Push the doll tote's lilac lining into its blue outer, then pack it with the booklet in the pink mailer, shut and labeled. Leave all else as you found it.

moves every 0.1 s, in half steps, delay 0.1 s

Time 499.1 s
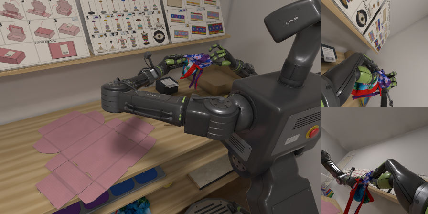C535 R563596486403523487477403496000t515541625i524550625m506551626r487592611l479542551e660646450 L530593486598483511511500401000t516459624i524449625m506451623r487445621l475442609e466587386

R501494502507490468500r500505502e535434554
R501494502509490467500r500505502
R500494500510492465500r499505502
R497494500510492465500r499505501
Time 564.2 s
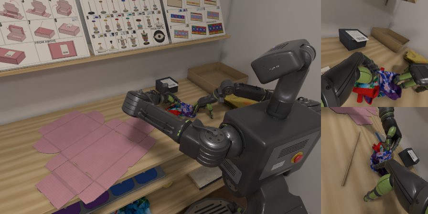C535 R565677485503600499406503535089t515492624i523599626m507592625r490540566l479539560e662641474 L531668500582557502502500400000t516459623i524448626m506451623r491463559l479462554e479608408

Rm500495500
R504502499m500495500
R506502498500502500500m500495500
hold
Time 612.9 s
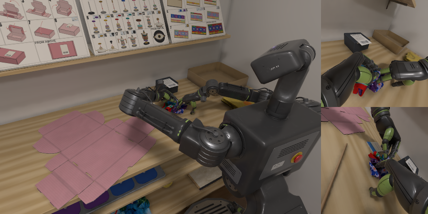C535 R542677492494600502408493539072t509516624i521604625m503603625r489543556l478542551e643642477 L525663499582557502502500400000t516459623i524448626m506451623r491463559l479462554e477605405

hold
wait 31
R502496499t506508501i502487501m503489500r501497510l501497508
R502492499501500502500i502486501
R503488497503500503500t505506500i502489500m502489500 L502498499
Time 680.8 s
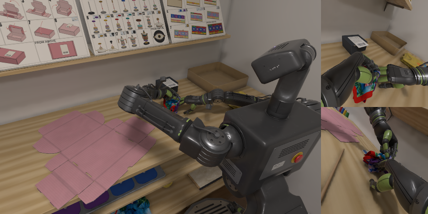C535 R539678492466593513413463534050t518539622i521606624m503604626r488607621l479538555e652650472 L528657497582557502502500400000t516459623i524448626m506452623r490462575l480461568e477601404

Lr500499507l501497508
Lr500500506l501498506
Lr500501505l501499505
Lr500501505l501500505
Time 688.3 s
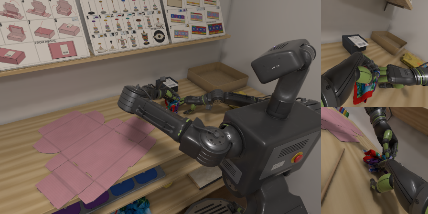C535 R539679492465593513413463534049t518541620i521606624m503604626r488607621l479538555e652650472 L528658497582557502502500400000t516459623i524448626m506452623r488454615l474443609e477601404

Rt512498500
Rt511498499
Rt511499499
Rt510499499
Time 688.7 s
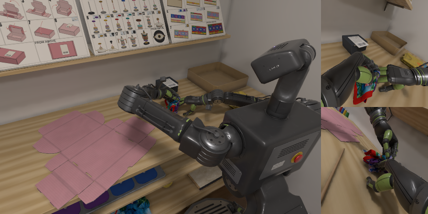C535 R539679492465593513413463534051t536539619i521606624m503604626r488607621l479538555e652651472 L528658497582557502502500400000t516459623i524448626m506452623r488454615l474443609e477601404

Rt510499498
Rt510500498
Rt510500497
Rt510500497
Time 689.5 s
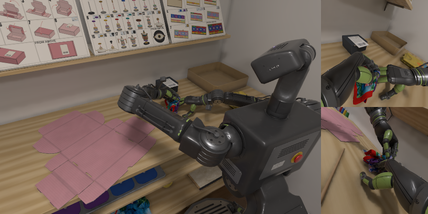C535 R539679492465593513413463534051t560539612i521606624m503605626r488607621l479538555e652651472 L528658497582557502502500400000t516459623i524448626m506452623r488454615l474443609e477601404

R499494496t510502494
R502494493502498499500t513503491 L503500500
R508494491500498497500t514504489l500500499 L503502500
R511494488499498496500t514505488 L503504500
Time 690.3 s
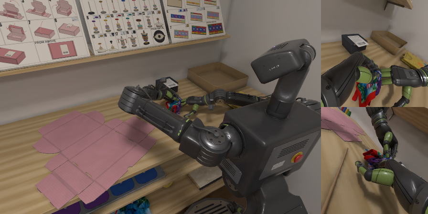C535 R542678490469594511412467534042t588548589i521606624m504605626r488607621l480538555e654650472 L528659497582557502502500400000t516458623i524448626m506451623r488454615l474443609e477602404

R519496489499500496500 L503506500
R519498489499500496500 L504506499
R517498489499498496500 L504508499
R517500489498500494500 L506510498
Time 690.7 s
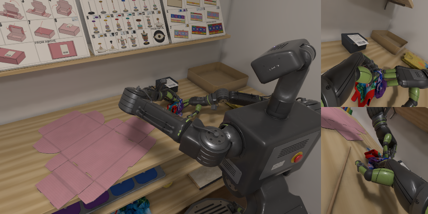C535 R547678487472595510411470534043t589548589i521606624m504606625r488607621l480538555e658648472 L529661497582557502502500400000t516458623i524448626m506451623r488454615l474443609e477603405

R518500490498500494500 L506510498
R518500490499500496500 L506512498
R517500489499500496500 L506512498
R515500490499500496500 L506510498
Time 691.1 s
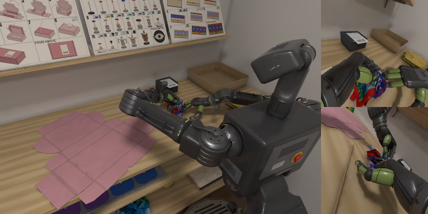C535 R551678485476597509410474534043t589548589i521606624m504606625r488607621l480538555e660647471 L530664497582557502502500400000t516458623i524448626m506451623r488454615l474443609e477605406

R514500491499500496500 L504506499
R510498494 L504504499
R505498496499500498500
L502500499
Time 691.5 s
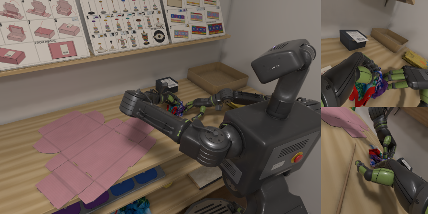C535 R553679484478597508409476534043t589548589i521606624m504606625r488607621l480538555e662647471 L531666497582557502502500400000t516458623i524448626m506451623r488454615l474443609e477606406

hold
hold
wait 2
Lr501507493l504507497
Lr502513489l507513494
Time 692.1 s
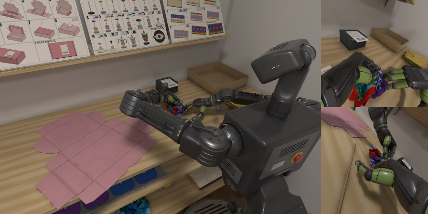C535 R553679484478597508409476534043t589548589i521606624m504606625r488607621l480538555e662647471 L530666497582557502502500400000t516458623i524448626m506451623r489455614l475443609e477607406

Lr501513489l507513494
Lr501511488l505512492
Lr502510487l506511492
Lr502509487l508509491
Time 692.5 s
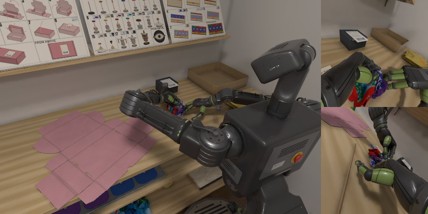C535 R553679484478597508409476534043t589548589i521606624m504606625r488607621l480538555e662647471 L530666497582557502502500400000t516458623i524448626m506451623r490471599l479462600e477607406

Lr501505489l508506492
Lr500502492l507503493
Lr500500494l506502494
Lr500500494l506501495
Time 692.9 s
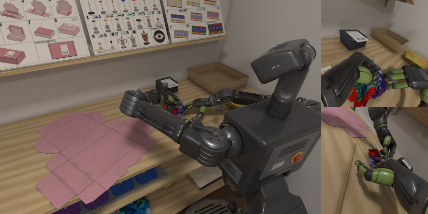C535 R553679484478597508409476534043t589548589i521606624m504606625r488607621l480538555e662647471 L530666497582557502502500400000t516458623i524448626m506451623r492477586l483469592e477607406

Lr500500494l506501494
Lr500499494
R502498499 Lr499499495l505501494
Lr499498495l505500494
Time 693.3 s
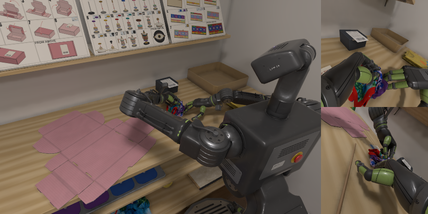C535 R553679484478597508409476534043t589548589i521606624m504606625r488607621l480538555e662647471 L530666497582557502502500400000t516458623i524448626m506451623r493476578l483471587e477607406

Lr499498495l505500494
Lr499498495l504500494
Lr499498496l504501494
Lr499497496l504500494
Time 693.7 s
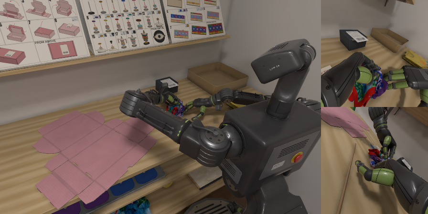C535 R553679484478597508409476534043t589548589i521606624m504606625r488607621l480538555e662647471 L530666497582557502502500400000t516458623i524448626m506451623r492473571l483472581e477607406

Lr499497496l503500494
Lr499497496l503500495
Lr499497496l502500495
Lr499497497l502499495
Lr499496497l502499495
Lr500496497l502499495
Lr500496497l502499495
Ll501498496
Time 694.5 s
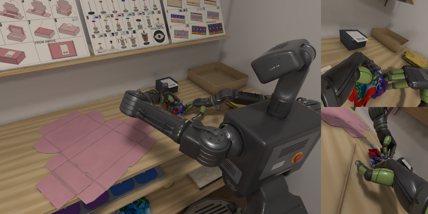C535 R553679484478597508409476534043t589548589i521606624m504606625r488607621l480538555e662647471 L530666497582557502502500400000t516458623i524448626m506451623r491463559l484471568e477607406

Ll501498496
Ll501498496
Ll500498496
Ll500498496
Ll500498496
Ll500498496
Ll500497496
Ll500497497
Ll500497497
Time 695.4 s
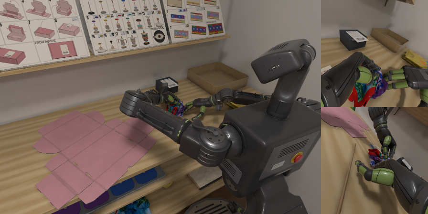C535 R553679484478597508409476534043t589548589i521606624m504606625r488607621l480538555e662647471 L530666497582557502502500400000t516458623i524448626m506451623r491462558l481465558e477607406

R503496497 Ll500497497
R505492496501500502500 Ll500497497
R507486496501502504500
R510482497502502506500
R512478495502502506500
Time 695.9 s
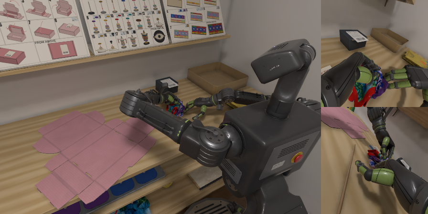C535 R554676483475596509410474535043t589548589i521606624m504606625r488607621l480538555e664647471 L530666497582557502502500400000t516458623i524448626m506451623r491462558l480462555e477607406

R512478495502504506500
R509480495
R507486496503502503500
hold
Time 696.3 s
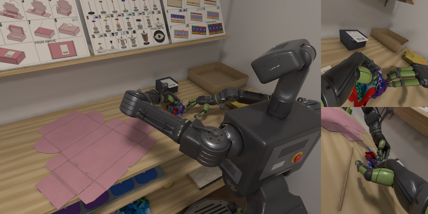C535 R556672483472595512412470536043t589548589i521606624m504606625r488607621l480538555e666646470 L530666497582557502502500400000t516458623i524448626m506451623r491462558l480462555e477607406

R502496499
hold
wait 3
Rt500500501
Rt498493507i501500500r500498501
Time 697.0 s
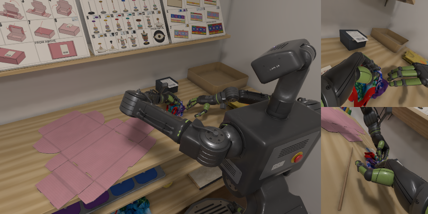C535 R556672483472595512412470537043t589548589i521606624m504606625r488607621l480538555e666646470 L530666497582557502502500400000t516458623i524448626m506451623r491462558l480462555e477607406

Rt485474523i502500500m501500500r500478501l500501500
Rt455454533i502500500r501446486l500501502
Rt436453526i502501500m502500500r502441460l500501503
Rt446468510r502462447l499500503
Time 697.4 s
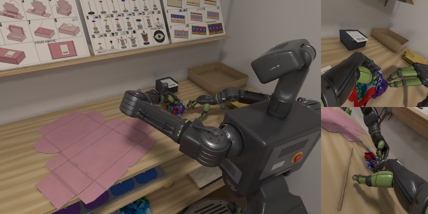C535 R556672483472595512412470536078t560511620i523604625m505606625r488564615l480539556e666646470 L530666497582557502502500400000t516458623i524448626m506451623r491462558l480462555e477607406

Rt473483500r502488461l499500503
Rt490493498
Rt494498499
hold
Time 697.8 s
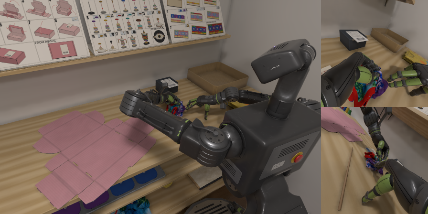C535 R556672483472595512412470536096t519487623i524605624m506606625r490540567l479539559e666646470 L530666497582557502502500400000t516458623i524448626m506451623r491462558l480462555e477607406

hold
Rt499512502i500489501m500491500
Rt500515502i500486501m500488500
Rt500513501i500488500m500489500
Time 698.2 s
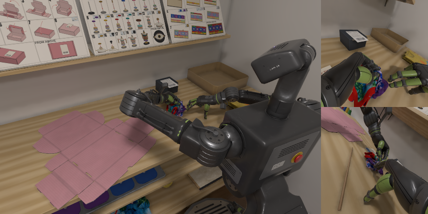C535 R556672483472595512412470536085t515497624i523595626m506598625r490540566l479539559e666646470 L530666497582557502502500400000t516458623i524448626m506451623r491462558l480462555e477607406

Ri500490500m500488500
Rt500504500i500488500m500488500
Rt500500498i500488500m500488500
Rt500501498i500489500m500488500
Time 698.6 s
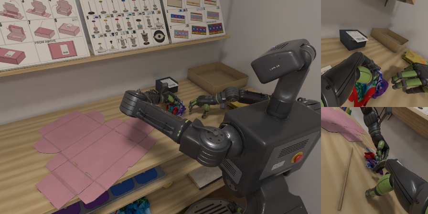C535 R556672483472595512412470536063t515505626i523582626m506585626r490540566l479539559e666646470 L530666497582557502502500400000t516458623i524448626m506451623r491462558l480462555e477607406

Rt500508499i500488500m500488500
Rt500511500i500488500m500488500
Rt500512500i500487500m500487500
Rt500511500i500494500m500489500
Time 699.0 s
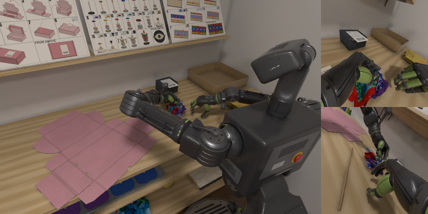C535 R556672483472595512412470536040t515513624i524567626m506570626r490540566l479539559e666646470 L530666497582557502502500400000t516458623i524448626m506451623r491462558l480462555e477607406

Rt500511500i500495500m500494500
Rt500511500m500497500
Rt500509500
Rt500508498i499495498m500495498r500500499
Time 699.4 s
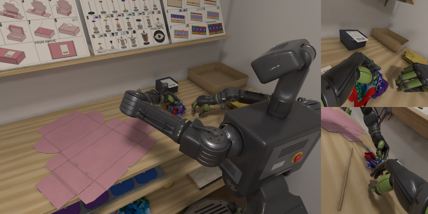C535 R556672483472595512412470536019t515527625i524561626m506561626r490540566l479539559e666646470 L530666497582557502502500400000t516458623i524448626m506451623r491462558l480462555e477607406

Rt500502500i500500499m500500499
Rt500506499i500498499m500498499
Rt501513497i500496499m500496498r500500497l500501498
R499498498t502518494i499492498m500492497l501500497
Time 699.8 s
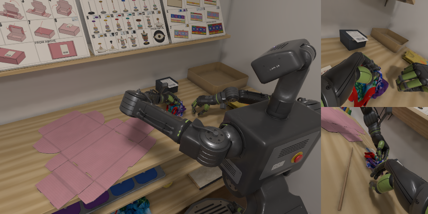C535 R556672483472595512412470536006t515537623i523557624m506557624r491540565l479539559e666646470 L530666497582557502502500400000t516458623i524448626m506451623r491462558l480462555e477607406

Rt500496501i500504501m500503501r500500501l500500501
R497498500501500502500l500500502
Rl500500502
hold
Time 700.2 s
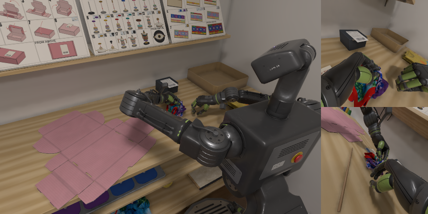C535 R555672483472595512412469536011t515534624i523561625m506560625r491540566l479539559e666646470 L530666497582557502502500400000t516458623i524448626m506451623r491462558l480462555e477607406

R499498498
R497498500
hold
R500498500500500503500
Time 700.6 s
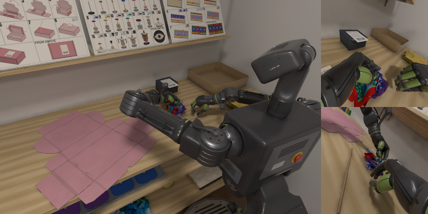C535 R555672483472595512412469536013t515533624i523561625m506560625r491540566l479539559e666647470 L530666497582557502502500400000t516458623i524448626m506451623r491462558l480462555e477607406

R499498498
hold
R497498500
hold
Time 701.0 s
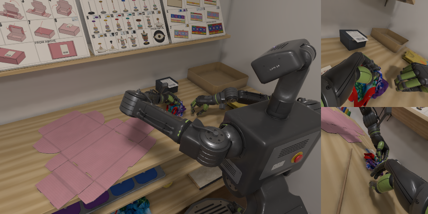C535 R554672483470595512413468536013t515533624i523561625m506560625r491540566l479539559e666647470 L530666497582557502502500400000t516458623i524448626m506451623r491462558l480462555e477607406

hold
R499498498
R497498500501500502500
hold
R499498498
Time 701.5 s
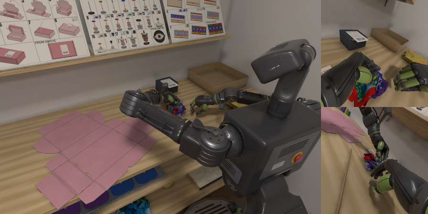C535 R554672484470595512413467536013t515533624i523561625m506560625r491540566l479539559e665647470 L530666497582557502502500400000t516458623i524448626m506451623r491462558l480462555e477607406

hold
R499498498
R497498500
hold
R499498498501500502500
hold
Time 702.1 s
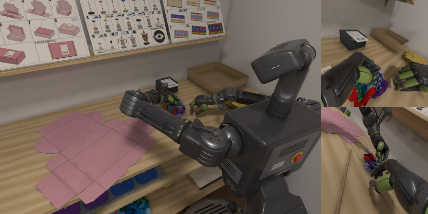C535 R553672484470594513413467536013t515533624i523561625m506560625r491540566l479539559e664648470 L530666497582557502502500400000t516458623i524448626m506451623r491462558l480462555e477607406

R499498498
R498496501
hold
R500498500
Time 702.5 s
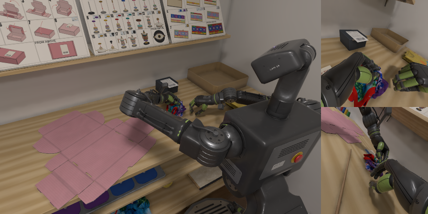C535 R553672484469594513413467536013t515533624i523561625m506560625r491540566l479539559e664648470 L530666497582557502502500400000t516458623i524448626m506451623r491462558l480462555e477607406

hold
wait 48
R503496497 L502494499
R509494498 L504488499
R516492500 L507482499
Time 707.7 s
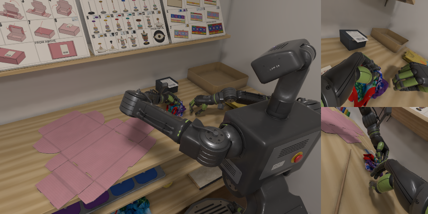C535 R553672484469594513413467536013t515533624i523561625m506560625r491540566l479539559e665647470 L531665498582557502502500400000t516458623i524448626m506451623r491462558l480462555e477606406

R521492500 L510476499
R526492499 L514476501
R528492500501500502500 L523478502
R534494500501502502500 L533486501
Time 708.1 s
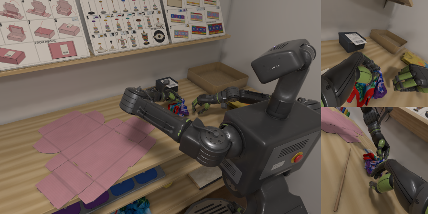C535 R558671485469594513413466536013t515533624i523561625m506560625r491540566l479539559e670646469 L533661498582557502502500400000t516458623i524448626m506451623r491462558l480462555e478602406

R538496499 L541490502
R541498496501502502500 L549496503
R541498496500502503500 L551496504
R541498496500502503500 L552498503
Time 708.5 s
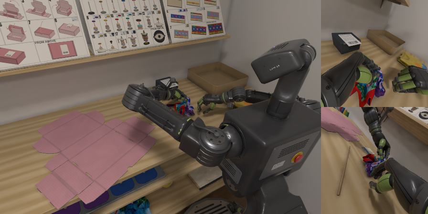C535 R565670485468594514414465537013t515533624i523561625m506560625r491540566l479539559e677644466 L541660499582557502502500400000t516458623i524448626m506451623r491462558l480462555e480601409

R540498498501502502500 L551498504
R534498497501502502500 L541504502
R524498498501502502500 L530510501
R512498498 L517516501
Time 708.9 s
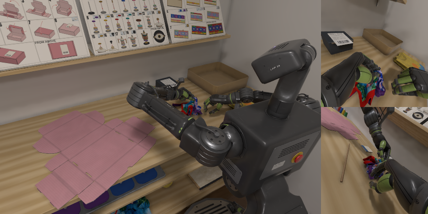C535 R574670484467593515415463539013t515533624i523561625m506560625r491540566l479539559e687640461 L552661500582557502502500400000t516458623i524448626m506451623r491462558l480462555e484602413

L504518502
R496498501 L496518501
R493494501 L493514501
R490492501 L491512502
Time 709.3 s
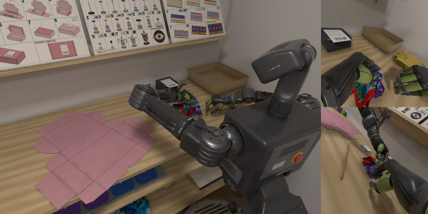C535 R575670485466593516416463539013t515533624i523561625m506560625r491540566l479539559e688640461 L554664501582557502502500400000t516458623i524448626m506451623r491462558l480462555e484605414

R488492502 L491510502
R490494501 L493508501
L494504500
R499498498
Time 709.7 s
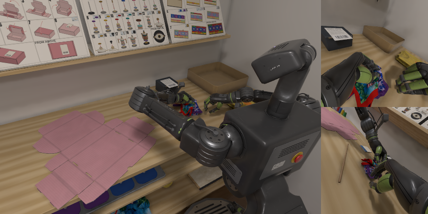C535 R573669485467593516415463539013t515533624i523561625m506560625r491540566l479539559e685641462 L552667501582557502502500400000t516458623i524448626m506451623r491462558l480462555e485607414

R499498498
hold
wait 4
R497498497
Re498494504
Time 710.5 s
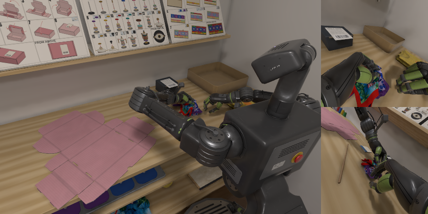C535 R573669486467593516415463539013t515533624i523561625m506560625r491540566l479539559e685641462 L552667502582557502502500400000t516458623i524448626m506451623r491462558l480462555e484608414

hold
hold
hold
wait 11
R502502499497500497500
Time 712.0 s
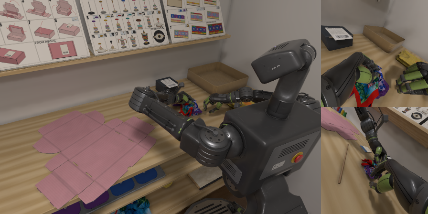C535 R572669485467593516415463539013t515533624i523561625m506560625r491540566l479539559e685640463 L552667502582557502502500400000t516458623i524448626m506451623r491462558l480462555e484608414

R502506499496500493500
R503512500494500487500
R504516502492500481500
R501518502490500479500
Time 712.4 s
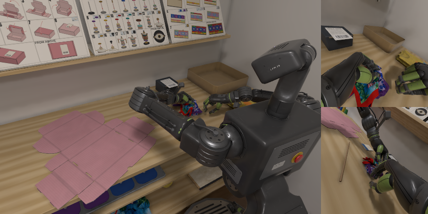C535 R573671486472595513414469540013t515533624i523561625m506560625r491540566l479539559e684640464 L552667502582557502502500400000t516458623i524448626m506451623r491462558l480462555e484608414

R496518501492500481500
R491518502493500482500
R488514505494500487500
R485508504497500490500
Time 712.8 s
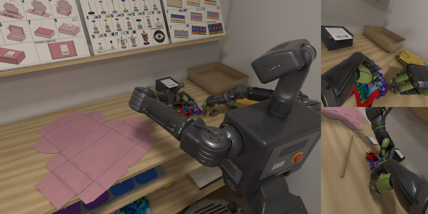C535 R573675486486599506410485541013t515533624i523561625m506560625r491540566l479539559e678639468 L552667502582557502502500400000t516458623i524448626m506451623r491462558l480462555e484608414

R485502504498500494500
R484500503
R484498503
R485496504504500505500
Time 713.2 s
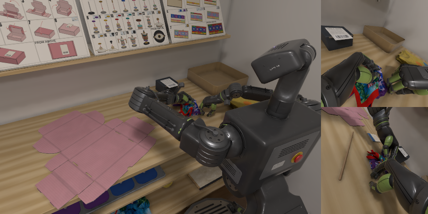C535 R570677487491599504409490541013t515533624i523561625m506560625r491540566l479539559e671640471 L552667502582557502502500400000t516458623i524448626m506451623r491462558l480462555e484608414

R485492504505500509500
R488490502507500515500
R490488501508500519500
R491490502508500519500
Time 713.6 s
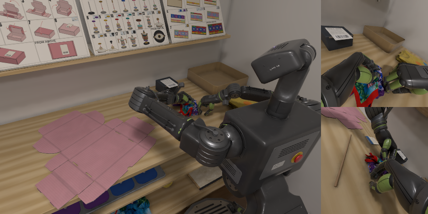C535 R567676489484599507410483541013t515533624i523561625m506560625r491540566l479539559e672641470 L552667502582557502502500400000t516458623i524448626m506451623r491462558l480462555e484608414

R490492503509500516500
R487496503507500512500
R487496503505500509500
R488496502502500506500
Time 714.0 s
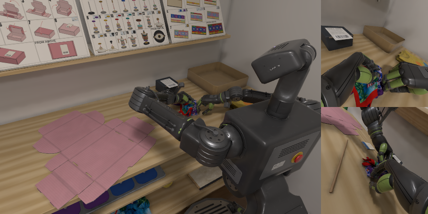C535 R564675490473595513413470539013t515533624i523561625m506560625r491540566l479539559e674644468 L552667502582557502502500400000t516458623i524448626m506451623r491462558l480462555e484608414

R493498501501500504500
hold
hold
hold
